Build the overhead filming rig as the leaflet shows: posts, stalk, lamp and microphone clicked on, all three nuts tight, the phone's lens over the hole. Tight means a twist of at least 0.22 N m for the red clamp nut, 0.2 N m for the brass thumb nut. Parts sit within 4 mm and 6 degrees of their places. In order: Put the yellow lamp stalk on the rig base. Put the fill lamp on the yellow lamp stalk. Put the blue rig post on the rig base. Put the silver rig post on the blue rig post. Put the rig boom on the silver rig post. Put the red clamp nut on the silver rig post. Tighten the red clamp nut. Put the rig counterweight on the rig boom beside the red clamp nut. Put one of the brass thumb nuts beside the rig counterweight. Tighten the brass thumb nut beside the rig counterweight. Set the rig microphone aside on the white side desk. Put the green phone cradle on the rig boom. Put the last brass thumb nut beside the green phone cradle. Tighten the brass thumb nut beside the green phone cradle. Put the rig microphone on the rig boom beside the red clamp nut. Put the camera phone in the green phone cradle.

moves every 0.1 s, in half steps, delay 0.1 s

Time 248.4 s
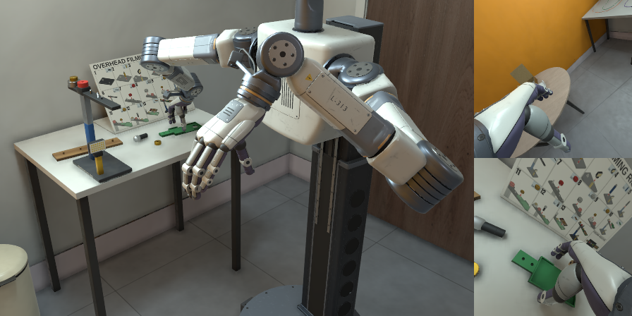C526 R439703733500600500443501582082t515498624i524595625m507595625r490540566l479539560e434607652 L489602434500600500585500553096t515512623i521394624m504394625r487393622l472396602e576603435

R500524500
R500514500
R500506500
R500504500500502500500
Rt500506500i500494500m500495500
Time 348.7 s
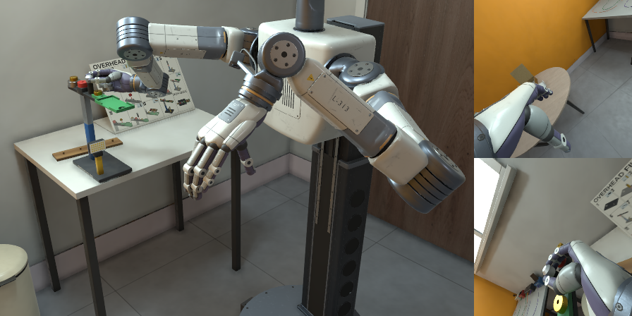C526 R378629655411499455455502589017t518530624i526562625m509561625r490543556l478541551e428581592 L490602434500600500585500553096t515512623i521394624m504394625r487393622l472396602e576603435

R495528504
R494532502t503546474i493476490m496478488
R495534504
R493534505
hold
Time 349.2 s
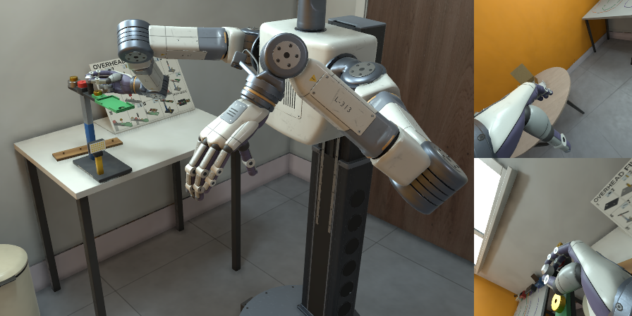C526 R378630655411498455455501589016t522530624i530562626m508560625r490543556l478542551e428583593 L491602434499600500585500553096t515512623i521394624m504394625r487393622l472396602e576603435

hold
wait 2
R495524504
R495518504
R494514502
R496508501498500494500
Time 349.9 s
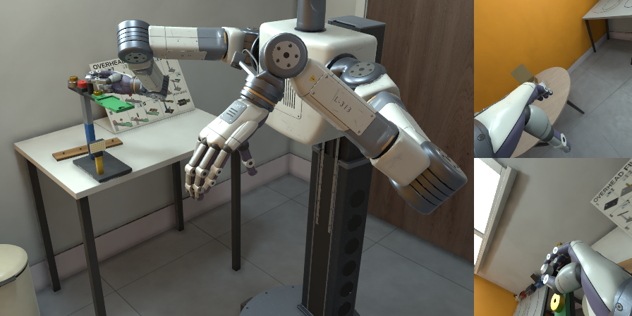C526 R378630655411498455455501589016t522530624i531562626m509560625r490543556l478542551e428583593 L490602434499600500585500553096t515512623i521394624m504394625r487393622l472396602e576603435

R499504503
R499498503
R498494501
R498492501
R500490500t503545475i490478490
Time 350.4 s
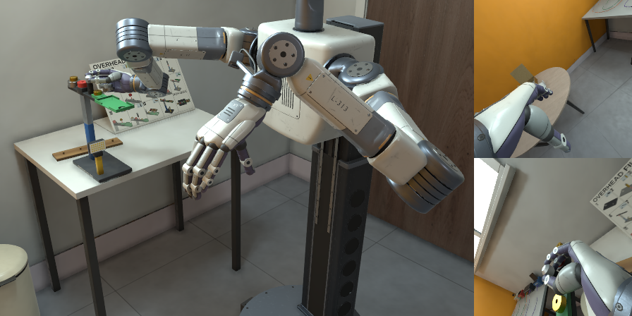C526 R378629655411500455455503589016t519530624i530562626m508560625r490543556l478542551e429581592 L489602434500600500585500553096t515512623i521394624m504394625r487393622l472396602e576603435

Ri490479490m497479488
Rt505546474i491477490m497478488
Ri494476489
Rm498478487
Ri490479490m498477487
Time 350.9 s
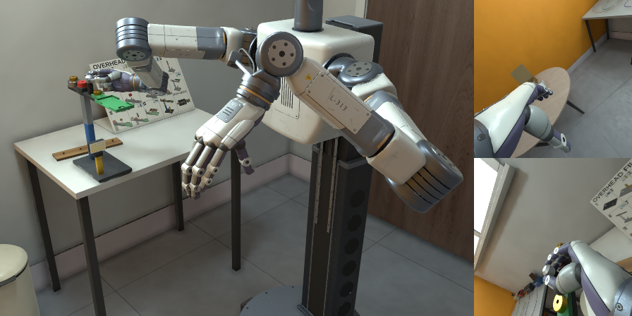C526 R378629655411500455455503589015t518530624i530561625m507560625r490543556l478542551e429581591 L489602434500600500585500553096t515512623i521394624m504394625r487393622l472396602e576603435

Rt506546473i488482492
R502500499500500500500
Ri495476490
hold
hold
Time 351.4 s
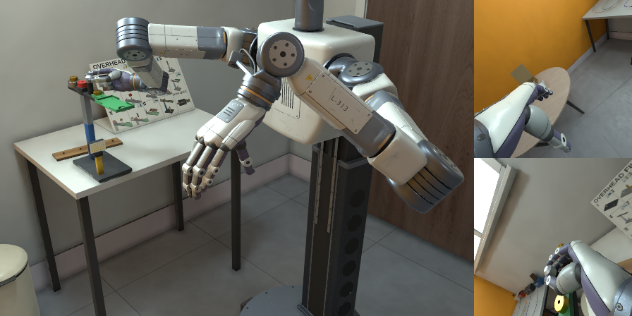C526 R378628655411500455455502589016t516530624i522563626m504560625r490543556l478542551e429581591 L489602434500600500585500553096t515512623i521394624m504394625r487393622l472396602e576603435

Rt508546474i503474489
Rt506539481i503476490m501481490
Rt502516496i502491498m501492497
Rt500499500i499501500m499501500
Rt499498500i498503500m498503500
Rt499496499i498505500m498505500
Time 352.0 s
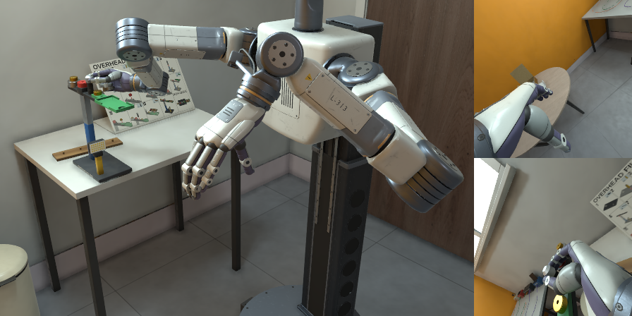C526 R378629655411500455455503589018t517528625i519563626m505561625r490543556l478542551e429581591 L489602434500600500585500553096t515512623i521394624m504394625r487393622l472396602e576603435

Rt499495500i501507500m500507500r500500503l500499501
Rt499497500i503504500m501506500r500499504l501498505
Rt499499500i505501500m502503500r500496505l501499504
R501498502t499496500i504504500m502506500r500498506l501498506
R511478507t499495500i503505500m501506500r499500504
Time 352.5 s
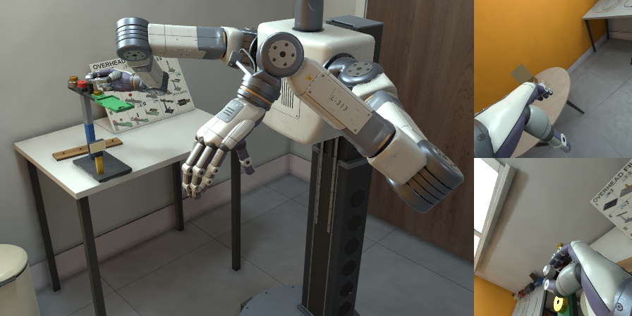C526 R378629655411500455455503589031t516524624i520570626m505569625r490542560l478540554e429581591 L489602434500600500585500553096t515512623i521394624m504394625r487393622l472396602e576603435

R522456513t500496500i502504500r500501503l500499504
R535446519502508493500t500486500i501513500m500514500r500500502
R543454525504516482500t500483500i501517500m500517500e518450479
R547474530506524466500t500485500r500499501e524448468
R547494536509526454500r500500501e527454462
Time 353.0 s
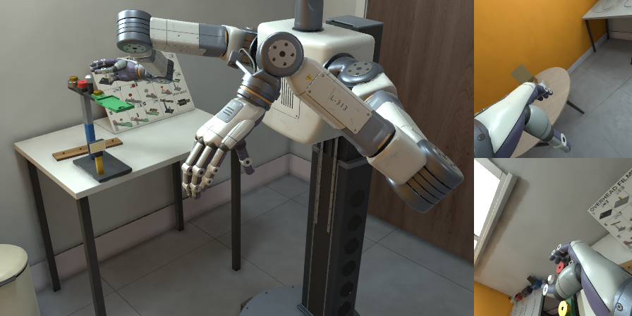C526 R384620659409506460460505592059t515510625i524584626m506584625r490541565l478539559e431574589 L489602435500600500585500553096t515512623i521394624m504394625r487393622l472396602e576603435

R556506548507524444500r500500501e523458476
R566510559506518440500e514456503
R580514573503508439500e499458539
R590518582502500442500e488472571
R595526584500492449500e477490594
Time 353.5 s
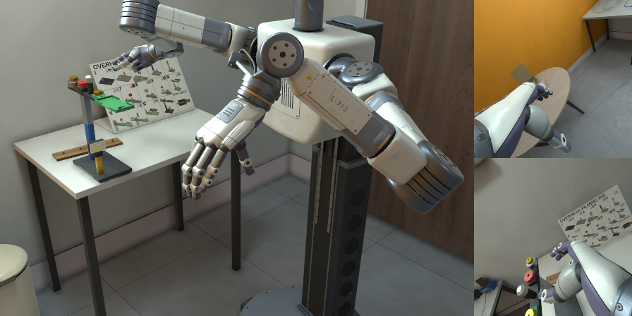C526 R400622672416549476480513597073t515502624i524591626m506591625r490540566l478539559e435562587 L489602434500600500585500553096t515512623i521394624m504394625r487393622l472396602e576603435

R597532584500486455500e473506610
R596538580501484463500
R595542578502482470500
R596550575504480475500
R596556575505480479500
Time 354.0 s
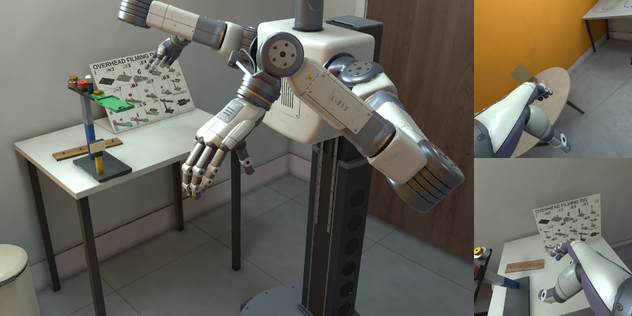C526 R425631692442576469476520595074t515502624i524591626m506591625r490540566l478539559e429565615 L489602434500600500585500553096t515512623i521394624m504394625r487393622l472396602e576603435

R590562571508482482500
R590566569512482485500
R587572564514482486500
R587578562515484488500
R584584559517486487500
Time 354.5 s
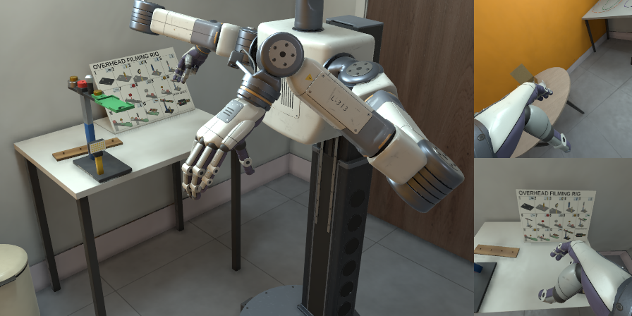C526 R449647710460586467463518591074t515502624i524591626m506591625r490540566l478539559e431577645 L489602434500600500585500553096t515512623i521394624m504394625r487393622l472396602e576603435

R581588558520486486500
R574592551522486483500
R571596548523488483500
R568600545527490480500
R563600543527490475500
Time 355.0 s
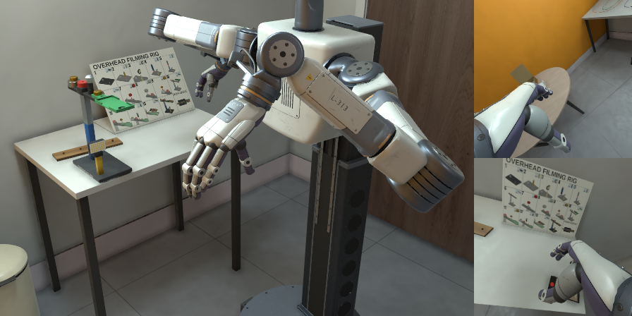C526 R469670724475594478453508588074t515502624i524591626m506591625r490540566l478539559e442587667 L489602434500600500585500553096t515512623i521394624m504394625r487393622l472396602e576603435

R555594539526492473500
R547582536524492474500
R532560524518494480500
R520536514512496487500
R511518507507498491500
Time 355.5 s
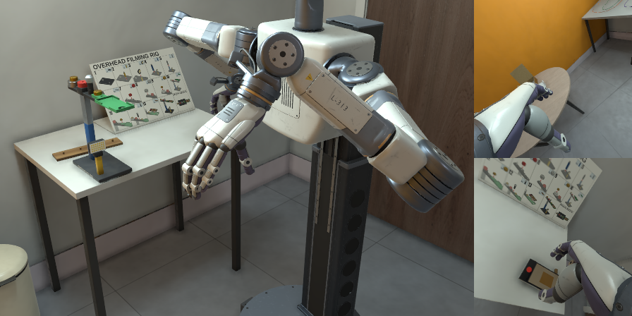C526 R483692734495600497448500585074t515502624i524591626m506591625r490540566l478539559e453592679 L489602434500600500585500553096t515512623i521394624m504394625r487393622l472396602e576603435

R504508505
hold
hold
hold
R502518499
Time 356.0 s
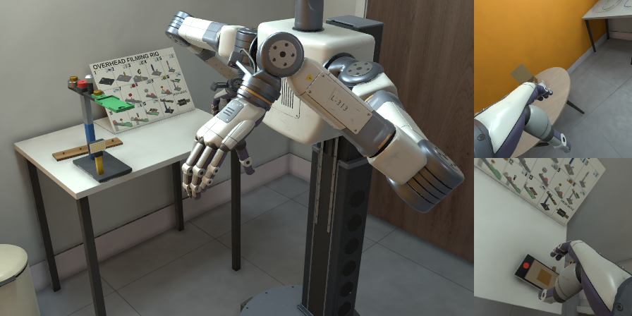C526 R485695735499600500447500585074t515502624i524591626m506591625r490540566l478539559e454593680 L489602434500600500585500553096t515512623i521394624m504394625r487393622l472396602e576603435

R502534499
R502540499
R500534500
R500530500
R497524499
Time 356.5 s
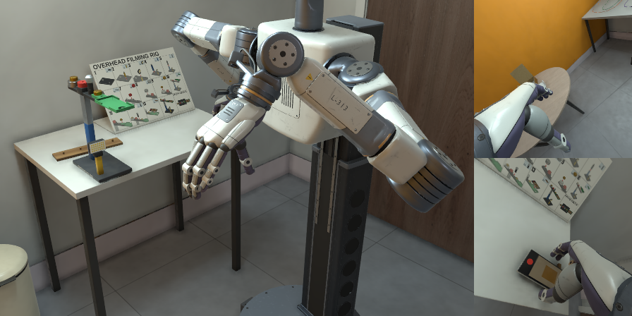C526 R485703735499600500447500585074t515502624i524591626m506591625r490540566l478539559e459594683 L489602435500600500585500553096t515512623i521394624m504394625r487393622l472396602e576603435

R500514500
R500506500
hold
Rt500505500i500496500m500495500
hold
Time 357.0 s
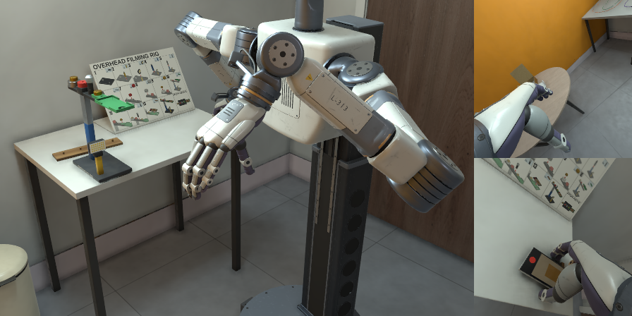C526 R485705735499600500447500585073t515502624i524591626m506591625r490540566l478539559e461595685 L489602434500600500585500553096t515512623i521394624m504394625r487393622l472396602e576603435

Rt500505500i500496500m500495500
Rt500505500i500496500m500495500
Rt500505500i500496500m500495500
Ri500496500m500495500
Rt500504500i500496500m500495500
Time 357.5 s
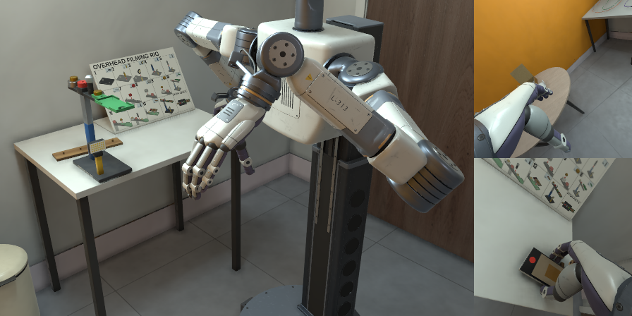C526 R485705735499600500447500585058t515510624i524584626m506582625r490540566l478539559e461595685 L489602434500600500585500553096t515512623i521394624m504394625r487393622l472396602e576603435

Rt500499500i500495500m501500500
Ri500495500
Rt500501500i500500499m500499500
Rt501513499i499497499m500494499r500500499l501500499
Rt501523497i499492499m499489498r500500497l501500497
R500496500t502528495i499488499m499487497
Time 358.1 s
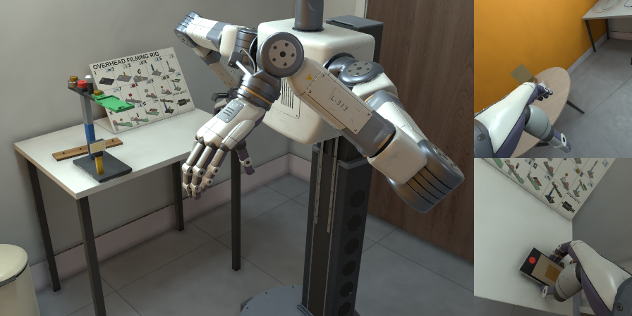C526 R485705735499600500447500585054t515512624i524581625m507581625r490540566l479539559e461595685 L489602434500600500585500553096t515512623i521394624m504394625r487393622l472396602e576603435

R500478500t501526496i499487499r500500497
R500460500t501527495i499485498m500485496r500500497l501500498
R499456498l501501498
R500462500r500500497l501501498
R500478500t502527495i499486498r500500497l500500498
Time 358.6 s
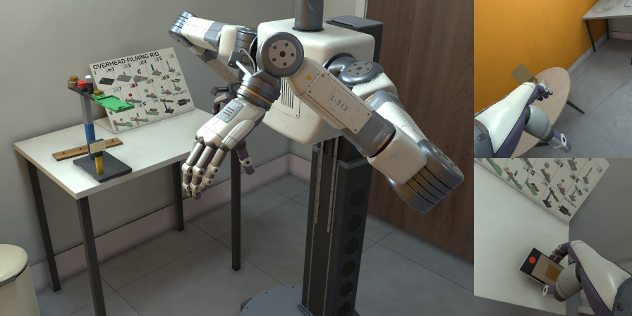C526 R485698735499600500447500585052t515513624i524580625m506580625r490540561l479540555e457593682 L489602434500600500585500553096t515512623i521394624m504394625r487393622l472396602e576603435

R500490500500502500500
Rr500501497l500500498
hold
R500500500
R491494493497504499500r499501499l500501499e488492492
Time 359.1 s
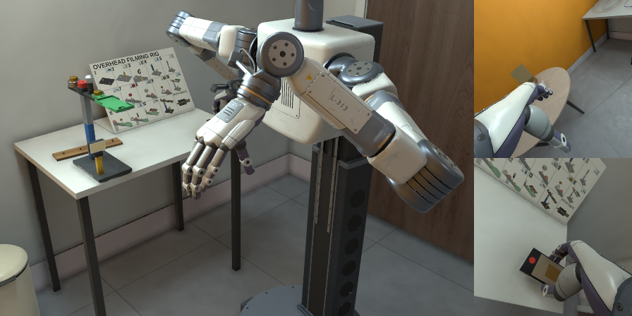C526 R485696735499600500448500585052t515513624i524580625m507580625r491541557l479540552e455593680 L489602434500600500585500553096t515512623i521394624m504394625r487393622l472396602e576603435

R475482477491512499500e468482471 Le502496499
R450466457484524497500
R430452438478534498500r500501499l500501499
R418442428475540496500
R416440422477544496500
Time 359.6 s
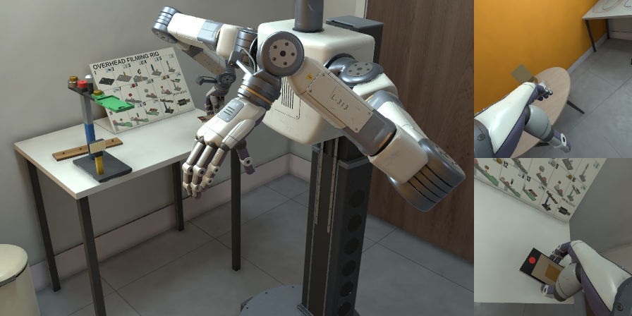C526 R474689725500599488464511593052t515513624i524580625m507580625r490542556l478541551e444587670 L489602434500600500585500553096t515512623i521394624m504394625r487393622l472396602e576602435

R417440420479544495500
R420442416482544498500
R423446411485542501500e497394418
R425448406488542502500e514388429
R429452405489538504500 Le498504501
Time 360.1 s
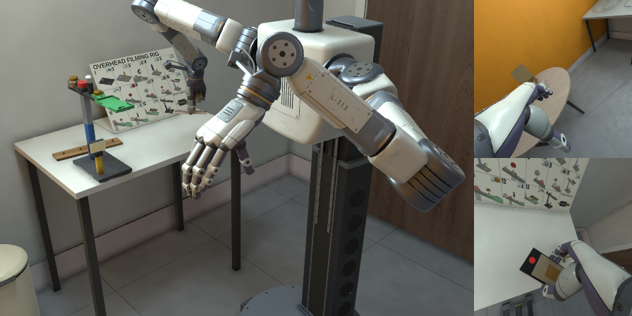C526 R454675704494596474501526596052t515513624i524580625m507580625r490542556l478542551e434566644 L489602434500600500585500553096t515512623i521394624m504394625r487393622l472396602e576602435

R436454407491536505500
R437454410494534507500e528426430
R442454419496530508500e497476382
R447456421496528506500
R444448418494530502500
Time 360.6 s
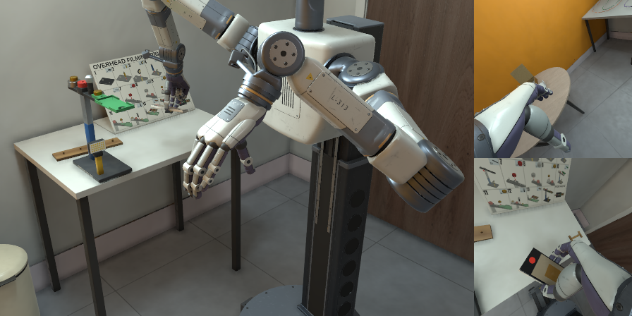C526 R437663682480594473526532591052t515513624i524580625m507580625r490542556l478542551e439545625 L490602435500600500585500553096t515512623i521394624m504394625r487393622l472396602e576603435

R438436414494532500500e503532328
R437424415495534498500e519536337
R439418420498534494500e530536361
R435414422500534487500e534528391
R432412421500532483500e541494432
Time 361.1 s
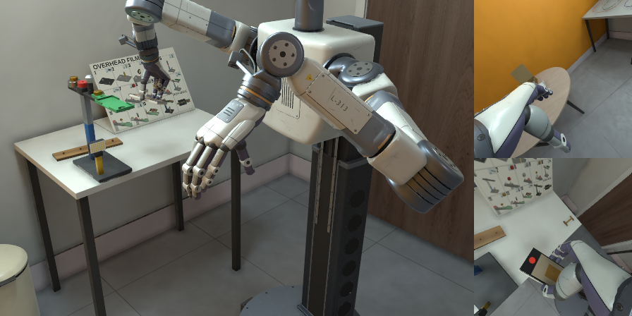C526 R422645661476594477551533580052t515513624i524580625m507580625r490542556l478542551e441554584 L490602434500600500585500553096t515512623i521394624m504394625r487393622l472396602e576603435

R433416416505528479500e541472461
R434422409511524477500e538468475
R441440398517520477500e531480474
R449466391524514478500e523494475
R460496402523508483500e512504481
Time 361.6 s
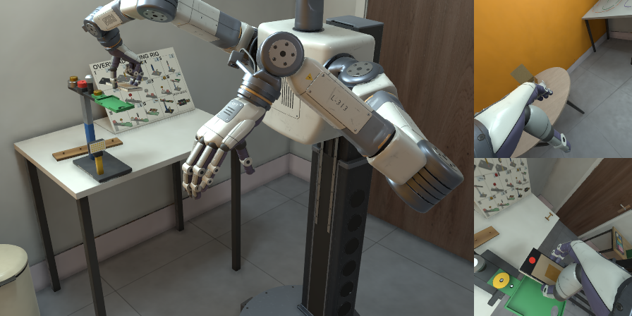C526 R407627639490599490571514569052t515513624i524580625m507580625r490542556l478542551e450551571 L489602435500600500585500553096t515512623i521394624m504394625r487393622l472396602e576603435

R474526429517506487500e500508494
R486532462508504493500e491506505
R493526488e493498511
R500512500e497490514
R500506500e499486513
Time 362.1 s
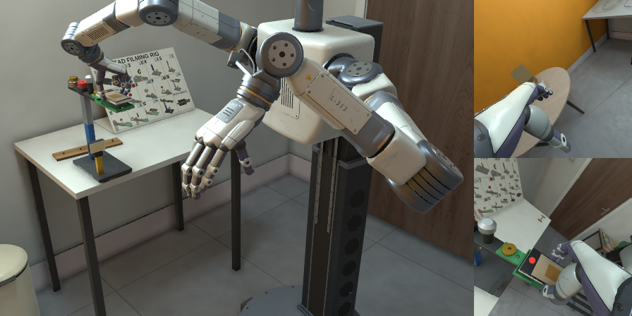C526 R402632626499600502574500567052t515513624i524580625m507580625r490542556l478542551e451552569 L489602435500600500585500553096t515512623i521394624m504394625r487393622l472396602e576603435

R500504500e500486513
R500504500e500490511
R500504500e501492508
hold
hold
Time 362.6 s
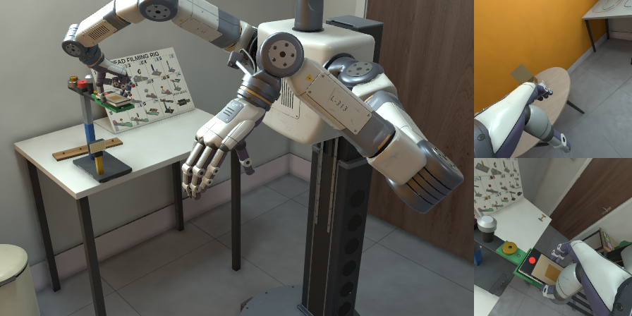C526 R402633626498600501574500567052t515513624i524580625m507580625r490542556l478542551e450549572 L489602434500600500585500553096t515512623i521394624m504394625r487393622l472396602e576603435

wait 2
R500504500501500502500
R500508500
R500512500
R500510500
R500510500t503527495m499486497r500501500e495502504
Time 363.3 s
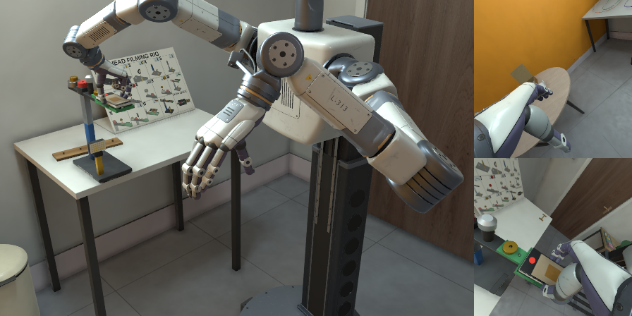C526 R402635626497600502574501567052t515513624i524580625m507580625r490542556l478542551e450550572 L489602434500600500585500553096t515512623i521394624m504394625r487393622l472396602e576603435

R500508500e498500505
Re497500503
R500502500
hold
hold
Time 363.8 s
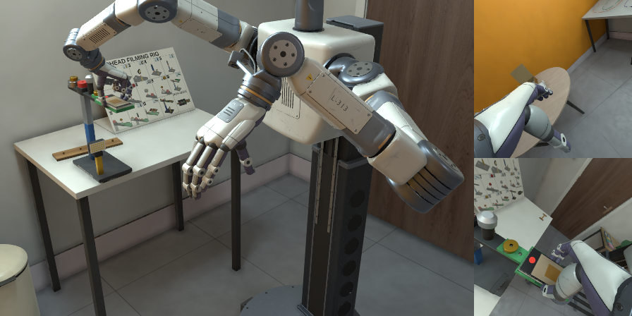C526 R402636626498600502574501567052t515513624i524580625m506580625r490543556l478542551e449550572 L489602434500600500585500553096t515512623i521394624m504394625r487393622l472396602e576603435

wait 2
R497502497500502500500
R494502496500504500500
R494502496
hold
Re500496506
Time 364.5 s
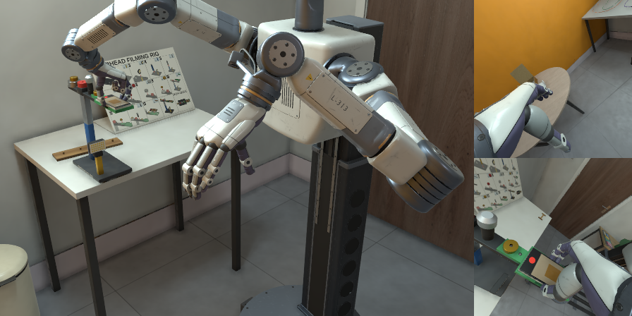C526 R402636626498600502575500566052t515513624i524580625m506580625r490543556l478542551e449551572 L489602434500600500585500553096t515512623i521394624m504394625r487393622l472396602e576603435

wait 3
R500500500500500500500
hold
hold
R497500499
R500500500500500500500
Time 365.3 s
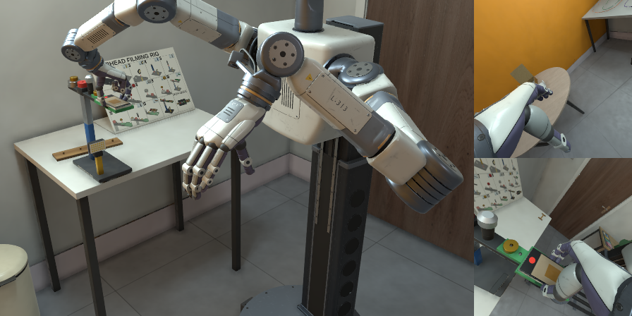C526 R402636626498600502575500566052t515513624i524580625m506580625r490543556l478542551e449551573 L489602434500600500585500553096t515512623i521394624m504394625r487393622l472396602e576603435

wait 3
Rt501523496i499488499m500488498
Rt500510499i499495500m500495499
Rt500499500i500501500m500501500
Rt500497500i500503500m500503500
Rt501496500i500505500m500505500
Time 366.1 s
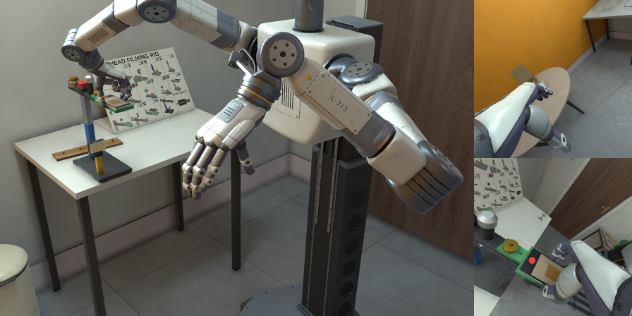C526 R402636626499600502575500566054t515512624i524581626m506581625r490543556l478542551e449551573 L489602434500600500585500553096t515512623i521394624m504394625r487393622l472396602e576603435

Rt501496500
Rt500497500i500502500m500502500r500499501l500499501
Rt500499500r500500503
R500498500t500497500i500504500m500504500r500499504l501498505
R499480498501502502500t500495500i500506500m500506500r500497504l501499504
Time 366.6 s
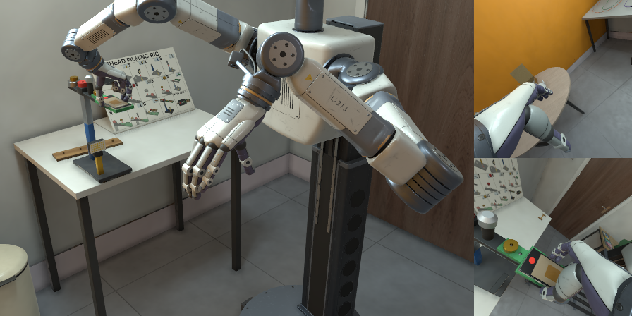C526 R402636626499600502575500566063t515507624i524585625m506585625r490542557l478541551e449551573 L489602434500600500585500553096t515512623i521394624m504394625r487393622l472396602e576603435

R499454496r500498506l500499503
R507428495r500500504l501498503
R517416494r500500504l501499503
R531408491e547468476
R542406487e555470469
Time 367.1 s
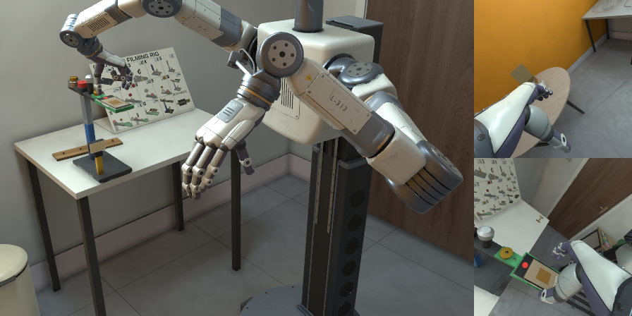C526 R403624625497600502576500565074t515502624i524591626m506591625r490541564l479538557e454546571 L489602434500600500585500553096t515512623i521394624m504394625r487393622l472396602e576603435

R542422487r500500501l500500501e549478471
R532444488e537486480
R517472494e517494489
Rl500501501e505498496
hold
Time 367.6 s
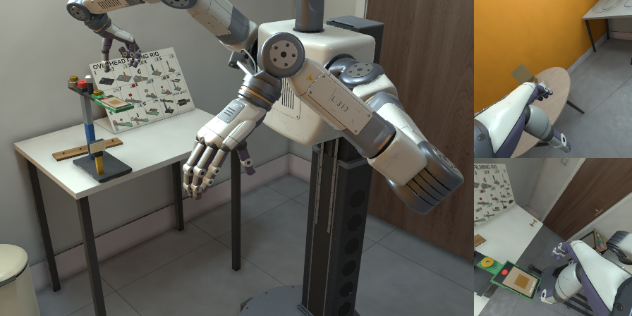C526 R411607622497600502576501566074t515502624i524591626m506591625r490540566l479538559e464541565 L490602434500600500585500553096t515512623i521394624m504394625r487393622l472396602e576603435

hold
hold
hold
hold
hold
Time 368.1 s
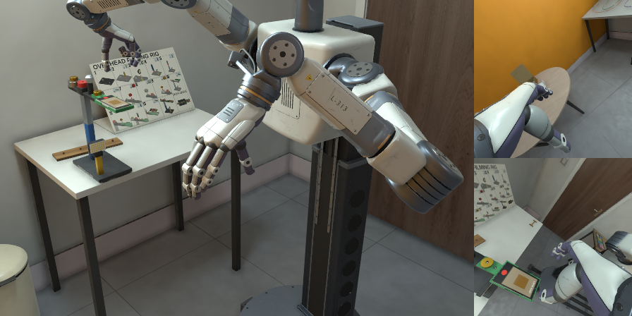C526 R411607622498600502576500565074t515502624i524591626m506591625r490540566l479539560e464541565 L489602434500600500585500553096t515512623i521394624m504394625r487393622l472396602e576603435

hold
hold
hold
hold
hold
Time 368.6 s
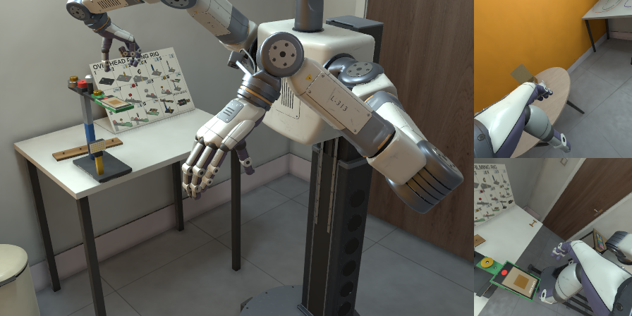C526 R411607622498600502576500565074t515502624i524591626m506591625r490540566l479539560e464541565 L489602434500600500585500553096t515512623i521394624m504394625r487393622l472396602e576603435

hold
hold
hold
hold
hold
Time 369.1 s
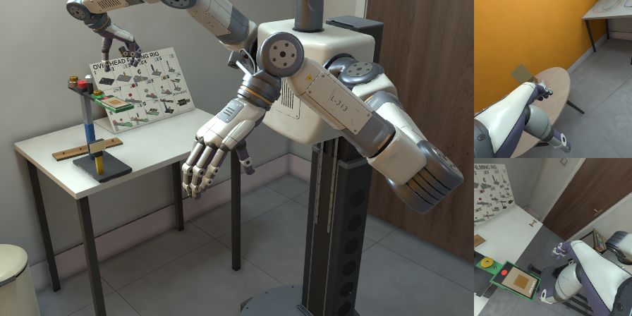C526 R411607622498600502576500565074t515502624i524591626m506591625r490540566l479539560e464541565 L489602434500600500585500553096t515512623i521394624m504394625r487393622l472396602e576603435

done
